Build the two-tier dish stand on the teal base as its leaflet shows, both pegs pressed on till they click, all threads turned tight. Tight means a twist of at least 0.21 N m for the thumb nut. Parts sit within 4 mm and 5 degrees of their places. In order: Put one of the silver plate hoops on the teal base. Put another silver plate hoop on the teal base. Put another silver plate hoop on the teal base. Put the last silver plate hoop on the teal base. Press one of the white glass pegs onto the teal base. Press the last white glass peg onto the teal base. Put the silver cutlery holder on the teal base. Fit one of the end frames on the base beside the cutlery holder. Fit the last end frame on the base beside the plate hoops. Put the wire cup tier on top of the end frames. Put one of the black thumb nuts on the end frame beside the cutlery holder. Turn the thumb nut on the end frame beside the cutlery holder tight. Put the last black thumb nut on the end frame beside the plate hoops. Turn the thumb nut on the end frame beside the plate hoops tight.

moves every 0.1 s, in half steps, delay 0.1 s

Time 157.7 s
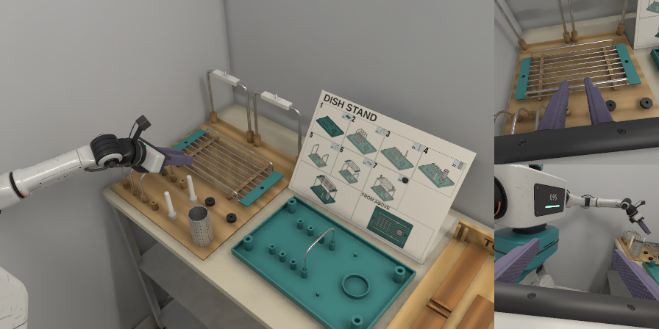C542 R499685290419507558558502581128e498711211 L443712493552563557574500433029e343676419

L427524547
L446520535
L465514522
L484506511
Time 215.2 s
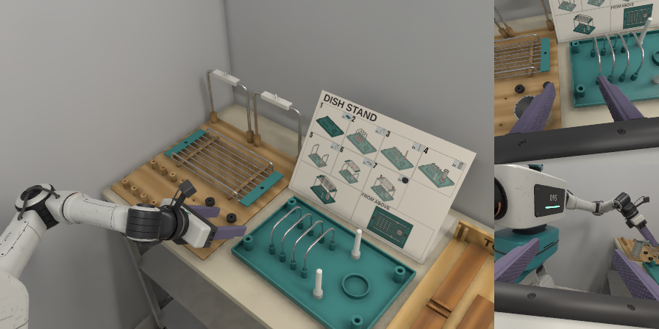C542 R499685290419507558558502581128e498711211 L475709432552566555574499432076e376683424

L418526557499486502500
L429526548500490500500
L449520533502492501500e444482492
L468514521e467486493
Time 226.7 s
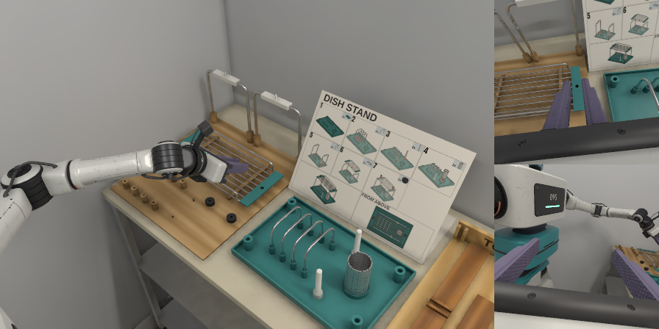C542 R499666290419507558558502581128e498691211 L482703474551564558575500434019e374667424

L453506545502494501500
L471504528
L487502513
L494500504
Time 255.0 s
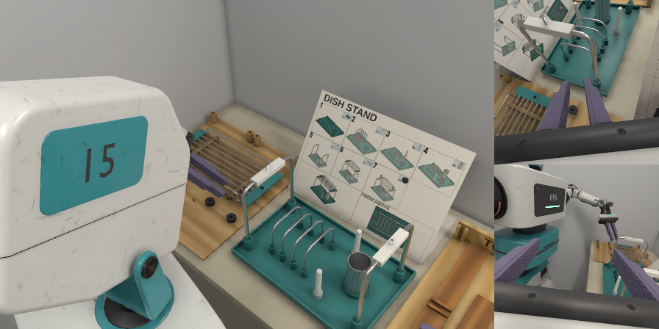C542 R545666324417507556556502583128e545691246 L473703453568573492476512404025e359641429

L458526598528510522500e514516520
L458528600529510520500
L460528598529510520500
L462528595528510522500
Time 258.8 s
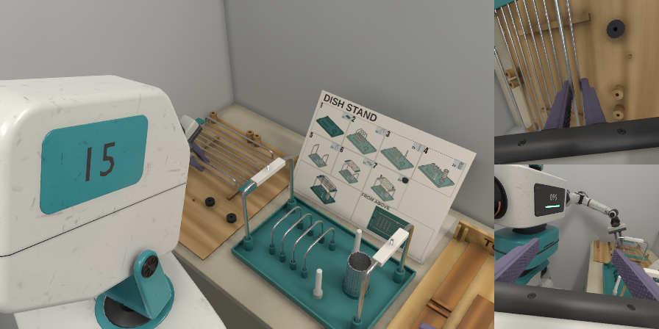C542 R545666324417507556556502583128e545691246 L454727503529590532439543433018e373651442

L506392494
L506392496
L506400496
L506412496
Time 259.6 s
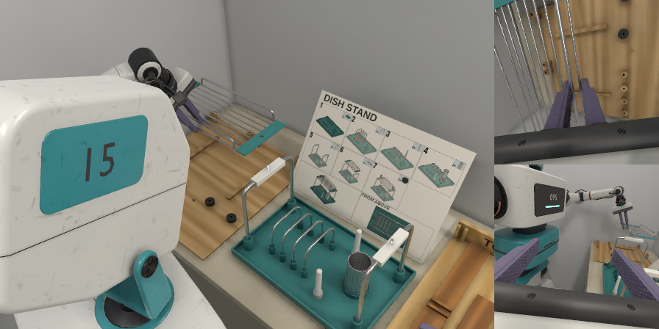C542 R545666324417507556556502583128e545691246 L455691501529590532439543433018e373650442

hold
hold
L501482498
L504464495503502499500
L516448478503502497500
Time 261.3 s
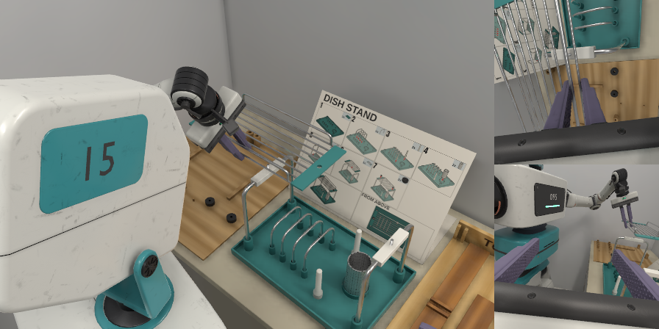C542 R545666324417507556556502583128e545691246 L489678453530590533439544435018e408654456

L559496414e573450497
L559498414e575442490
L561502413e576434481
L561504413e576438475
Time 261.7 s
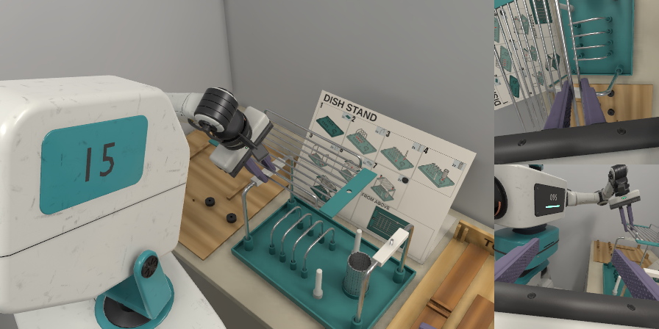C542 R545666324417507556556502583128e545691246 L502678434530590532438544435018e426643455

L557504418e577456471
L550508428e575480471
L541512442e561492474
L525516464e534500486
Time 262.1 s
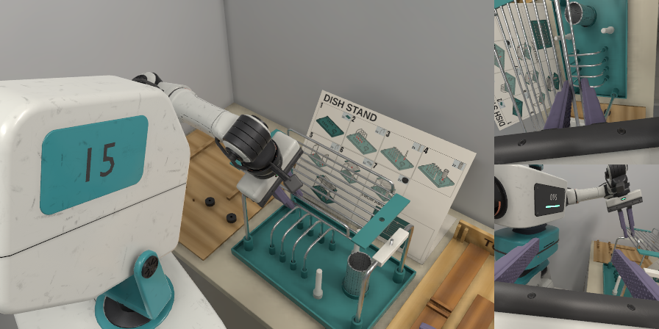C542 R545666324417507556556502583128e545691246 L515679417530590532438544435018e444633449

L510518484
L502512494501502498500
hold
L500498500
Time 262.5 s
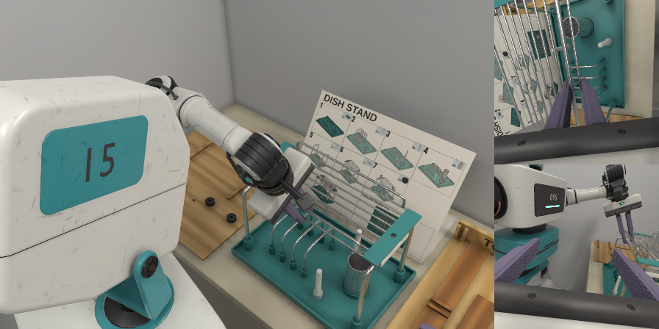C542 R545666324417507556556502583128e545691246 L518683411531590532437544436018e450633447

hold
hold
L501500503
L502504501
L500506500
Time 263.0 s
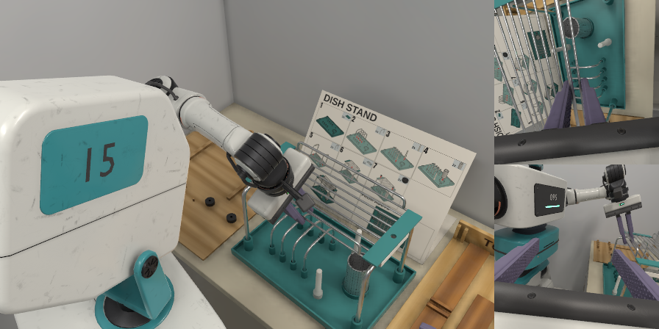C542 R545666324417507556556502583128e545691246 L519684412531590532437544436018e450634447

L500508500
L500510500
L500510500
L498508499
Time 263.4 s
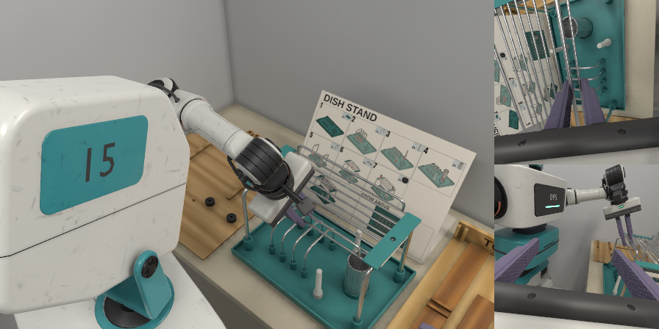C542 R545666324417507556556502583128e545691246 L519686412531590532437544436018e450635447

L498508499
L500506500
L500506500501500498510
L500504500
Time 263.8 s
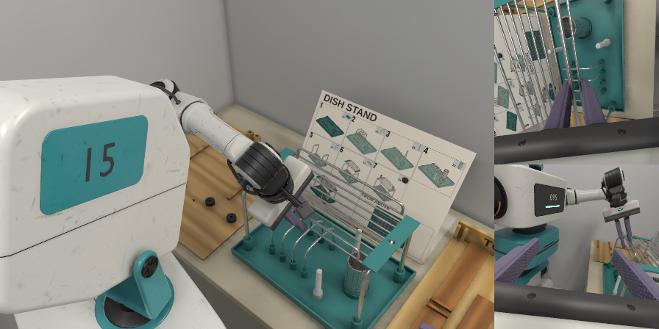C542 R545666324417507556556502583128e545691246 L519688412531590531437544436018e450636448

hold
hold
hold
hold
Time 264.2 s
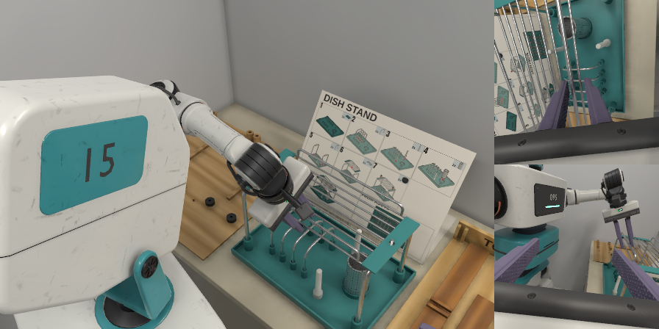C542 R545666324417507556556502583128e545691246 L519689412531590532437544436028e450636448

hold
hold
L497486497
L495466496
L492442493499498502500e497460490
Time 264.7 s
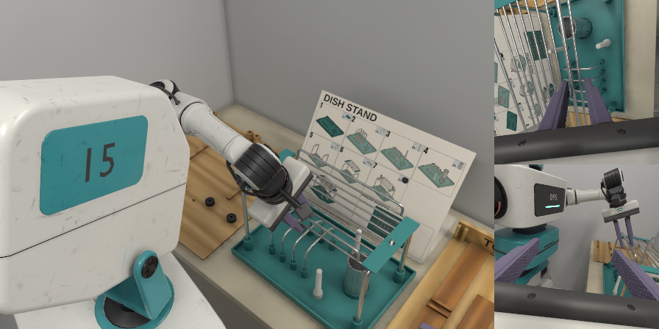C542 R545666324417507556556502583128e545691246 L518688411531589532438545436028e450636448

L485430495499498502521e485442489
L470438521497490501500e458450500
L452454554494482500500e428464514
L443474576492478499500e415486522
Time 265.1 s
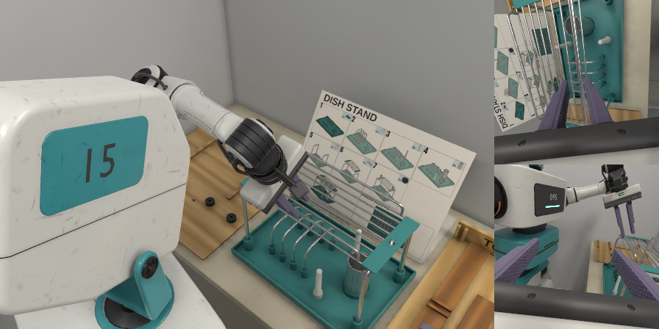C542 R545666324417507556556502583128e545691246 L514674412530590532440544433033e445626446

L438488583492474499500
L437498586491472501500
L437504586491472501500
L437508586491472501500
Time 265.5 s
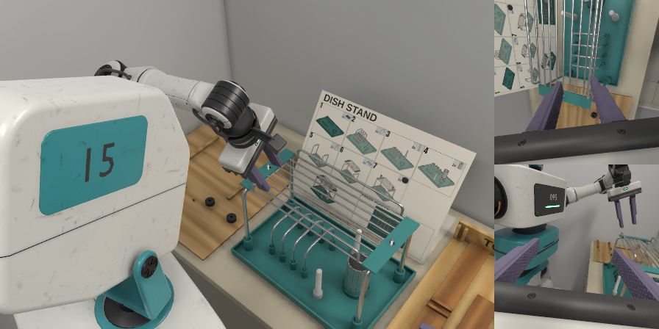C542 R545666324417507556556502583128e545691246 L501670430524592531454539420049e425627452

L437510586491472501500
L440516583491470501500
L442526578491468501500e439524498
L450538567489466501500
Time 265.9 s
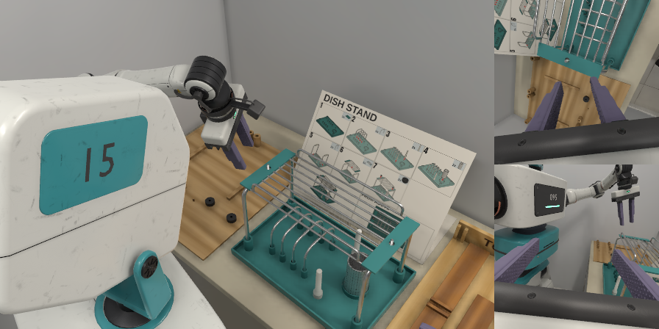C542 R545666324417507556556502583128e545691246 L487673449518594528473532409049e409635454

L458546555489466501500
L468556540489466502500
L478564528489464501500
L486572516489464501500
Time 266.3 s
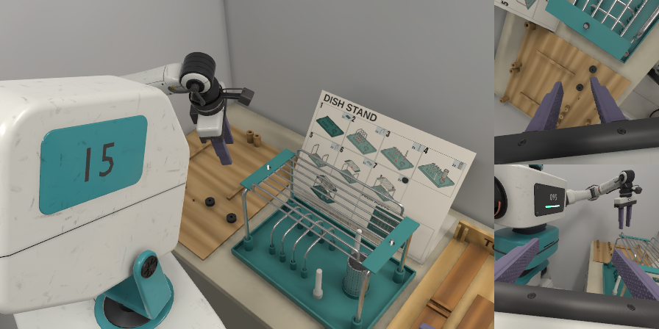C542 R545666324417507556556502583128e545691246 L477683461510597523497523403049e399641453

L491578508489466501500
L496582501489466501500
L497584497489466501500
L499584496489466501500
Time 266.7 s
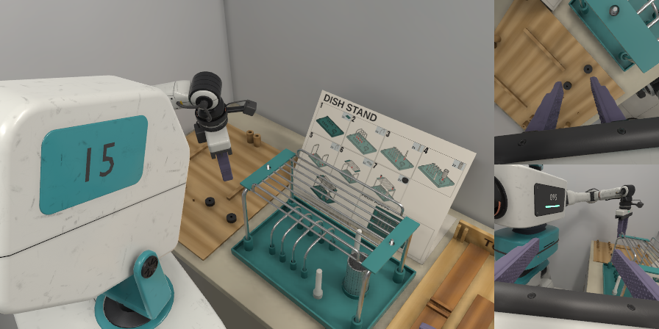C542 R545666324417507556556502583128e545691246 L475701463504599516524515404049e398646454

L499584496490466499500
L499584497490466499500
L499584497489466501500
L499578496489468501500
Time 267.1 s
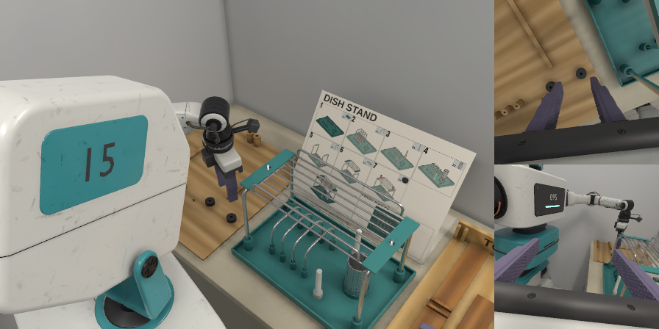C542 R545666324417507556556502583128e545691246 L474720463501600508549507413049e399651454

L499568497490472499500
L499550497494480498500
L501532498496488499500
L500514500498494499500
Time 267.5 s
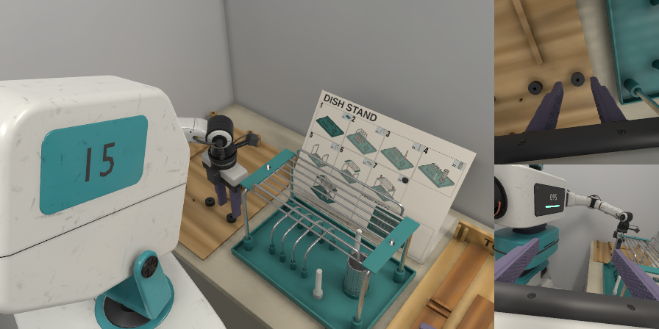C542 R545666324417507556556502583128e545691246 L474735462500600501566501425049e401655455

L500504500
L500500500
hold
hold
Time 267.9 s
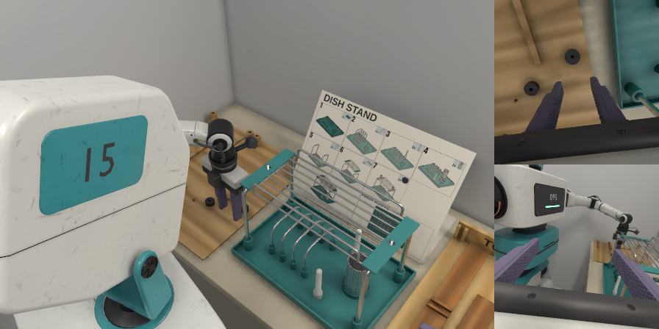C542 R545666324417507556556502583128e545691246 L474737462500600500568500427049e401655455

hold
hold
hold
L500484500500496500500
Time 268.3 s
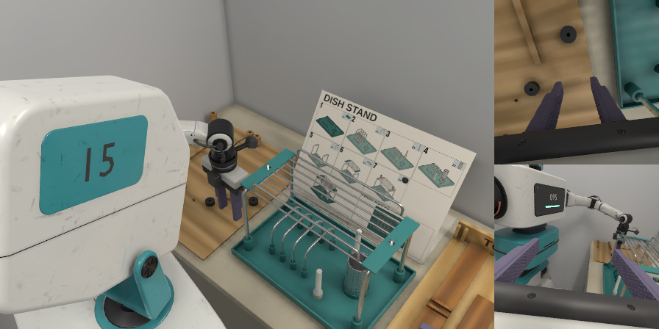C542 R545666324417507556556502583128e545691246 L474737462500600500568500427049e401655455

L502464501500488500500
L505444504500480500500
Re500500500 L506434506500472500500e504478501
L513436513500468500500
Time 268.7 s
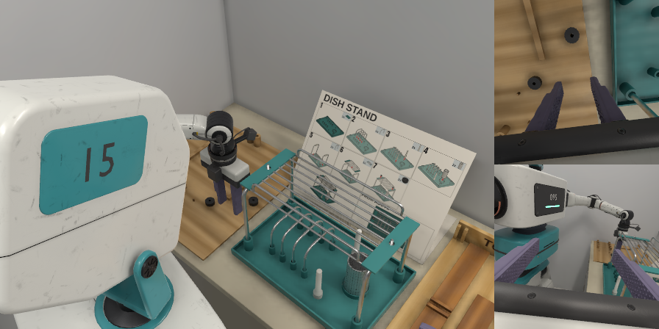C542 R545666324417507556556502583128e545691246 L475729462500600500574500433049e400654455

L518448517500466500500
L523466520499464502500
L527480526500462500500
L530490529500464500500
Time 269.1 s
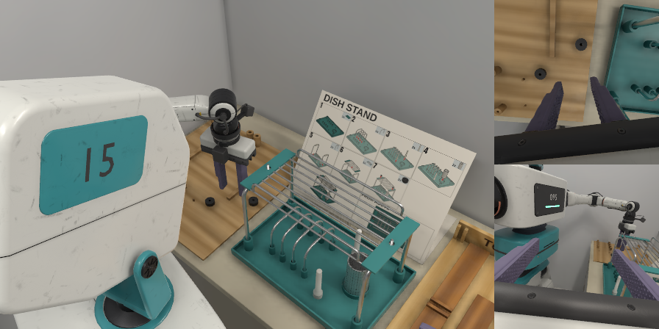C542 R545666324417507556556502583128e545691246 L478718466500600500589500455049e404650455

L532498530500464500500
L530508529500464500500
L529518527500464500500
L524534523502464501500
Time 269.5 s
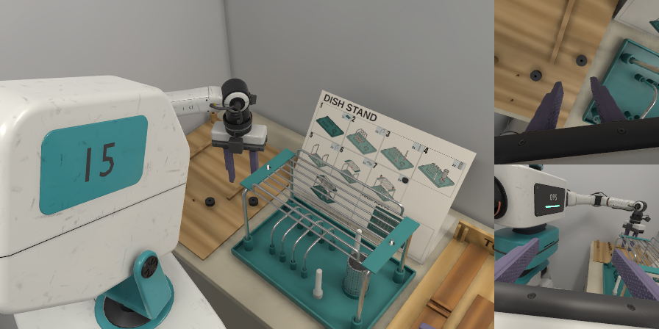C542 R545666324417507556556502583128e545691246 L485717472500600500598500482049e412650456

L519550519503466499500
L513562513501468498500
L508568509501470498500e515518501
L505556504502478501500e511512499
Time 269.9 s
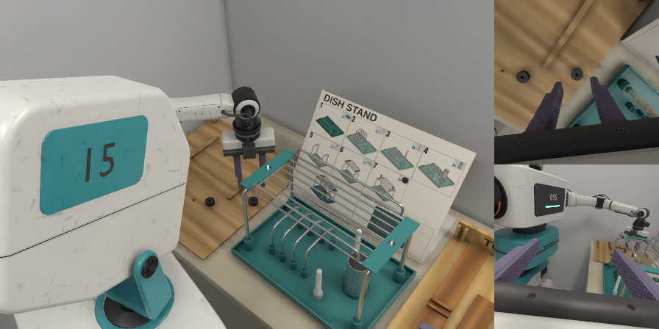C542 R545666324417507556556502583128e545691246 L489727477500600499600500509049e418653457

L502536501502488501500
L500518500501494498500
L500506500
hold
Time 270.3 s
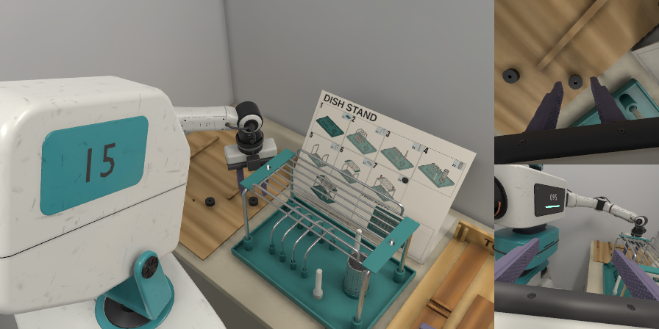C542 R545666324417507556556502583128e545691246 L490736477500600500598500520049e419655457

hold
L498512499
L496526499
L496532499
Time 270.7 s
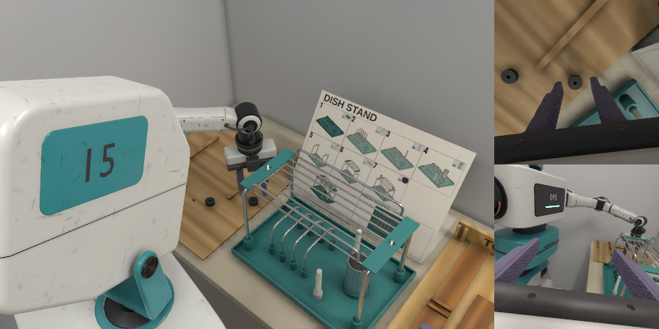C542 R545666324417507556556502583128e545691246 L490737477500600500598500520049e419656457

L498530499
L498520499
L501510498
hold
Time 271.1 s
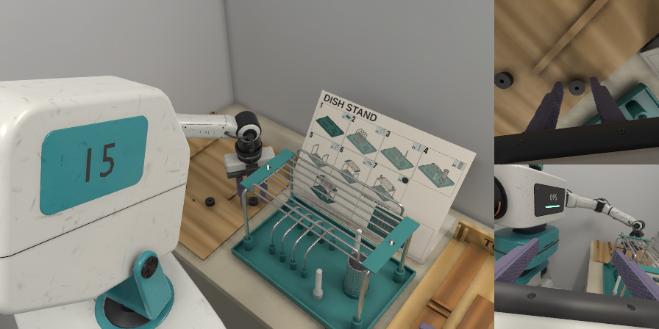C542 R545666324417507556556502583128e545691246 L489744477500600500598500520049e419658456

L500500500
L499500502500500500460
L500500500500500500460
L500500500500500500460
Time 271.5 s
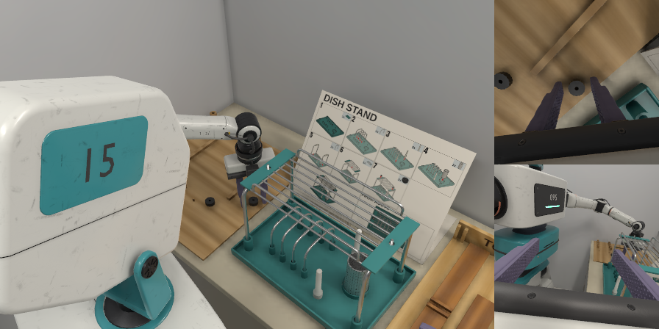C542 R545666324417507556556502583128e545691246 L489744477500600500598500520049e419658456

hold
L500500500500500500464
hold
L500496500
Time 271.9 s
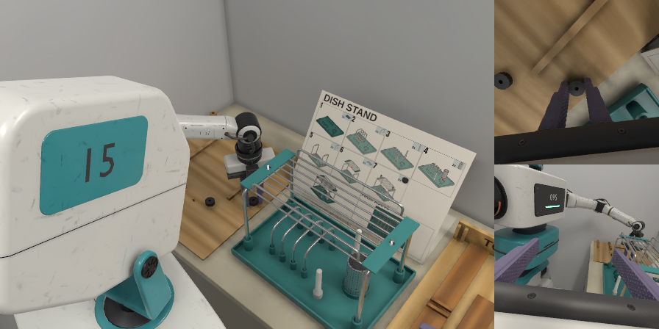C542 R545666324417507556556502583128e545691246 L489744477500600500598500520027e419658456

L500484500
L500466500500498500500
L501440498500494500500
L501418496499488502500
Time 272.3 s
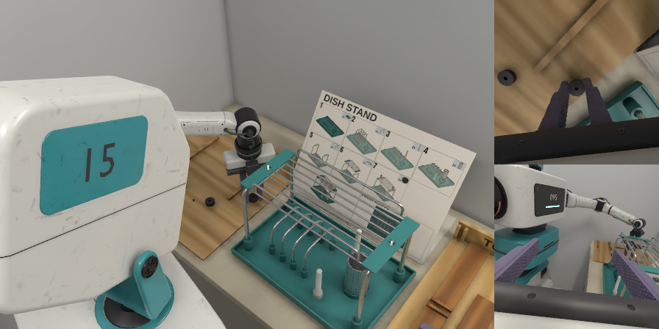C542 R545666324417507556556502583128e545691246 L489739477500600500598500522027e419657456

L503406497499484502500
L503400497500482500500
L503396497500482500500e503460499
L502398494499482502500e505460497
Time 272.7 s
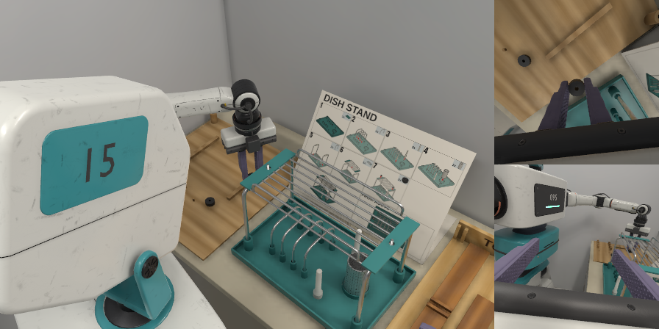C542 R545666324417507556556502583128e545691246 L490717476500600501594499534027e417651457

L504406495499484502500e514464496
L503418497497486501500
L501438498499490502500
L503460499500494500500
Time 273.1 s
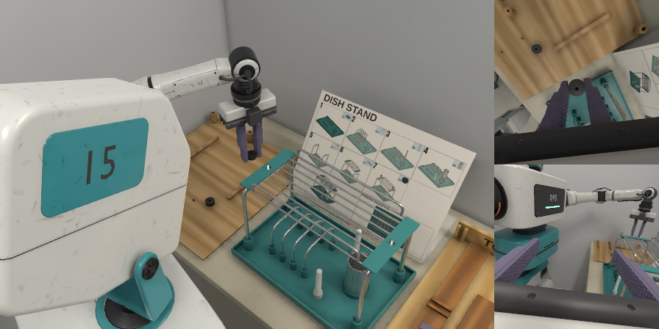C542 R545666324417507556556502583128e546692246 L491697475500600500590500544027e419643456

L500482500500496500500
hold
hold
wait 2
L509490492
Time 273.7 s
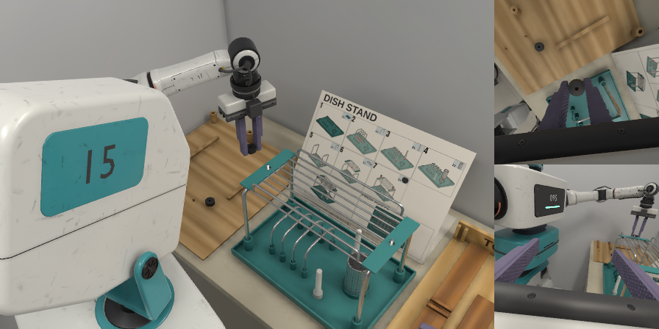C542 R545666324417507556556502583128e546692246 L491693475500600500589500547027e420641455

L517478480500498500500
L531460466
L541448453500496500500
L549444443500494500500
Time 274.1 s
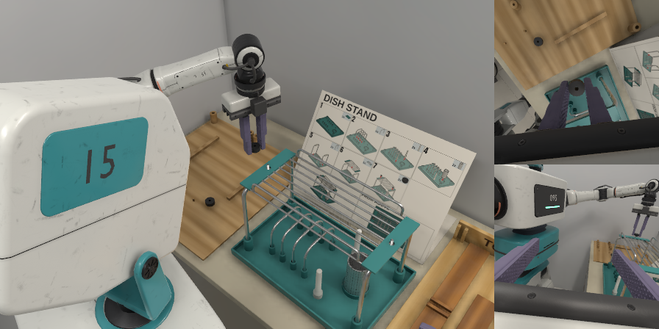C542 R545666324417507556556502583128e546692246 L494689471500600500588500547027e423638455

L553444436500492500500
L557450431500490500500e554458478
L560456429500490500500e554452472
L563464426500488500500e559462469
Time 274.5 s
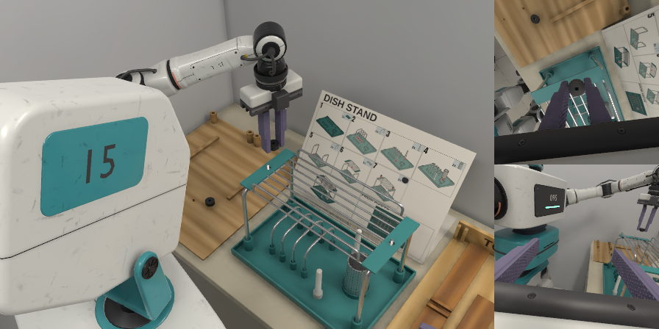C542 R545666324417507556556502583128e546691246 L506677457500600500585500553027e435631451

L565474425498486499500e562474466
L566484423500486500500
L566490423501486498500
L567494421501484498500
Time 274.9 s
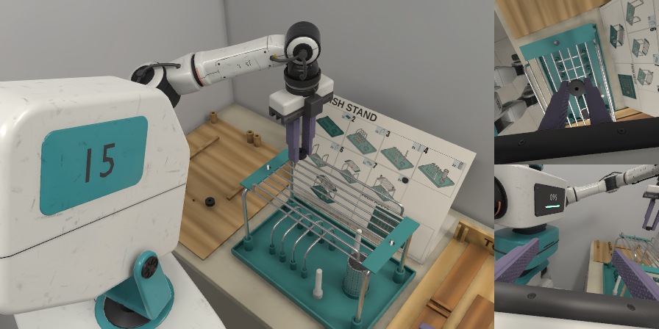C542 R545666324417507556556502583128e545691246 L521670441499600500579501561027e449624444

L567500421498484499500
L569506422498484499500
L569510422501486498500
L566516423501488498500
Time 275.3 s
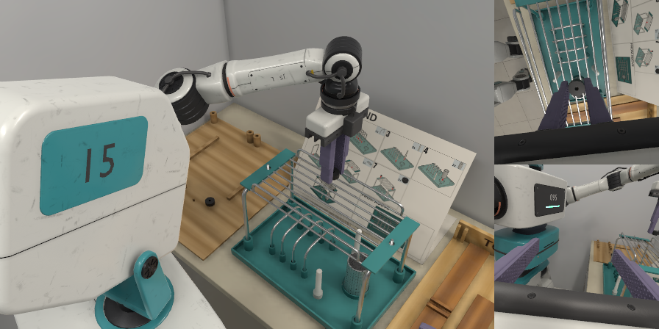C542 R545666324417507556556502583128e545691246 L536670423499600499571501570027e465622433

L564520423501488498500
L565526425501490498500
L562530428501492498500
L552530440501494498500
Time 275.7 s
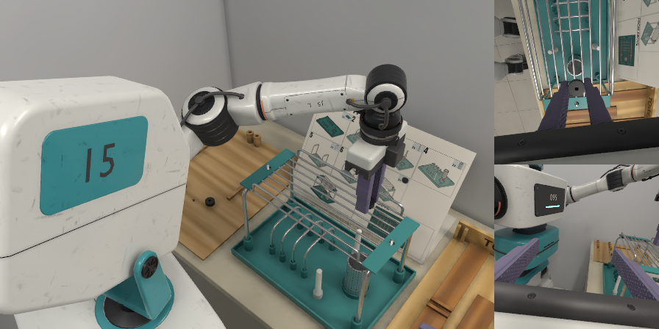C542 R545666324417507556556502583128e546691246 L551674406499600500564501577027e479624417

L541528453501496498500
L524528472
L511526487
L503514497
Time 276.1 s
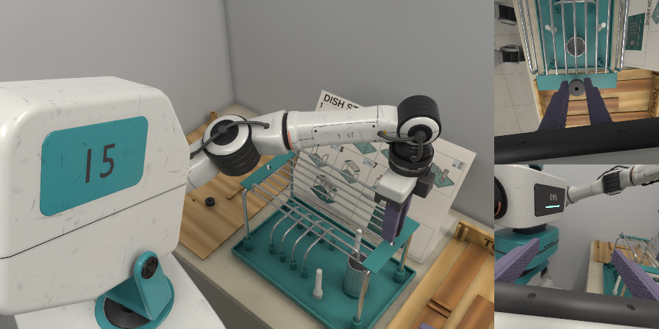C542 R545666324417507556556502583128e546691246 L560681395500600500562500579027e487629404

hold
L499500502500498500500
L500500500
hold
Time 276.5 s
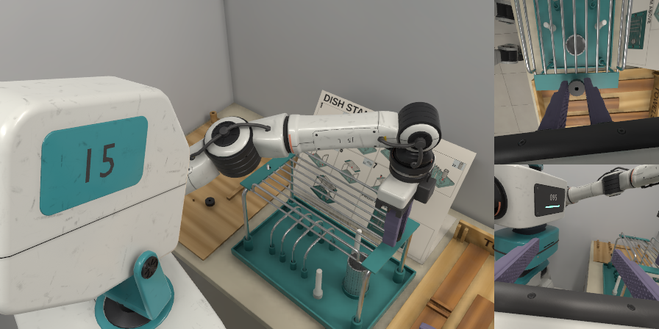C542 R545666324417507556556502583128e545691246 L560683395500600500561500579027e487630405

hold
L500504500
L500508500
L501510503
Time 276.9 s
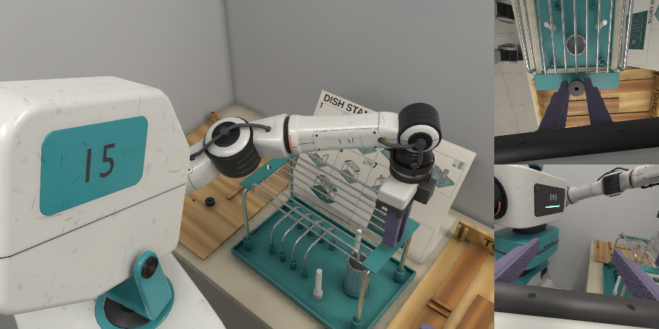C542 R545666324417507556556502583128e545691246 L560684395500600500561500579027e487630405

L499510502
L500510500
L500512500
hold
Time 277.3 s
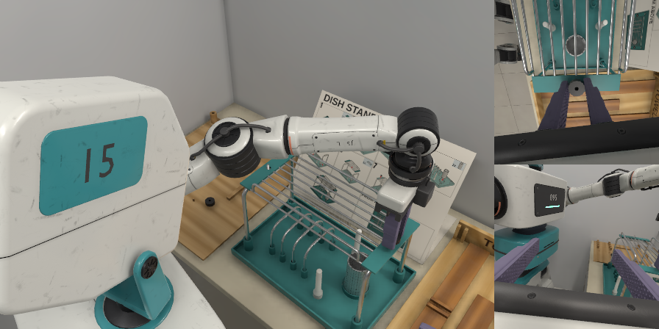C542 R545666324417507556556502583128e545691246 L560686395500600500561500579027e487631406

L500502500
hold
hold
L502502501500544500500
L502502501500590500500
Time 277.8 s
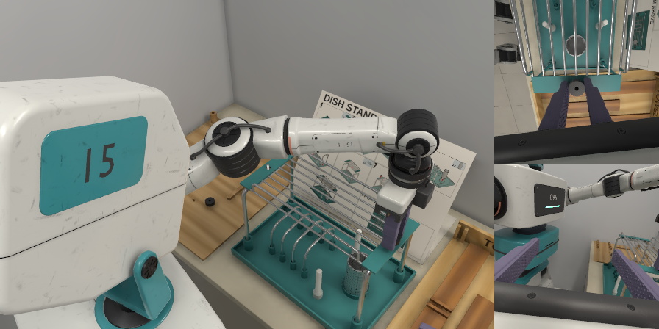C542 R545666324417507556556502583128e545691246 L560686395500600500565500576027e487631406

L500504500500604500500
L500504500500604500500
L500504500500604500500
L501504498500604500500
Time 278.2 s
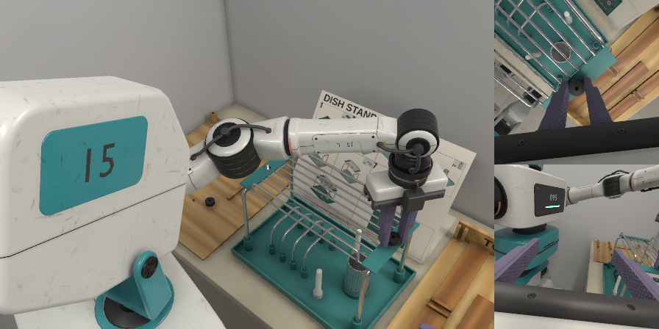C542 R545666324417507556556502583128e545691246 L560686395500600500600500508027e487632406

L501504498500604500500
L501504498500606500500
L500504500500606500500
L500504500500604500500
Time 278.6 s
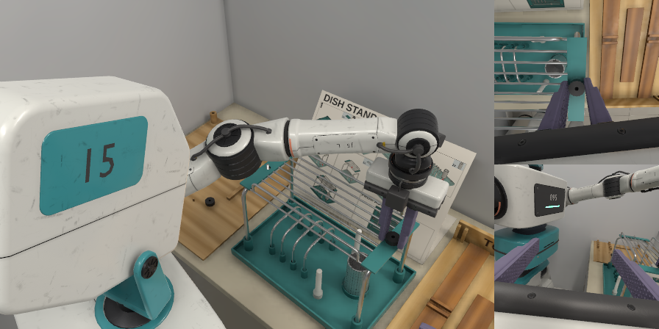C542 R545666324417507556556502583128e545691246 L560686395500600500575500434027e487632406

L500504500500604500500
L500504500500604500500
L500504500500604500500
L500504500500604500500
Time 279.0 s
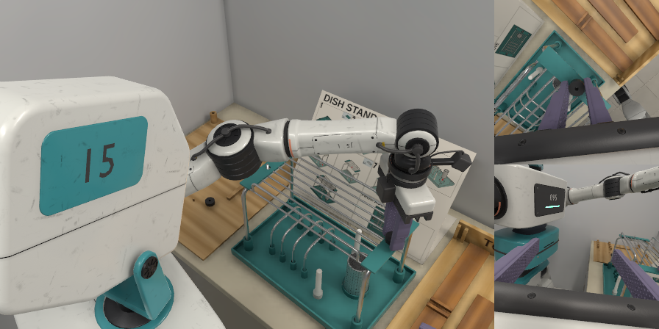C542 R545666324417507556556502583128e545691246 L560686395500600500506500400027e487633407

L500504500500606500500
L500504500500606500500
L500504500500604500500
L500504500500604500500
